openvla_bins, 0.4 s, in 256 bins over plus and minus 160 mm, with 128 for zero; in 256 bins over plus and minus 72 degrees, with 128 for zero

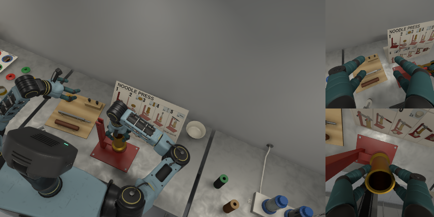R -213 132 1163, -12 55 83, 98 17 4, 36, tips 20 -25 129, 19 27 130, -19 27 130, -19 -26 130. L -419 -88 1086, 33 -4 94, 78 57 -25, 62, tips 19 39 131, 19 -39 131, -19 -40 131, -19 40 131. Base. Camera 1281, 13 -55 -82

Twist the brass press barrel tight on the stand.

128 128 128 128 128 128 98 129 104 136 127 164 146 127 165 146 127 92 146 128 128 128 128 128 128 142 128 128 128 128 128 128 128 128 128 128 128 128 128 128 128
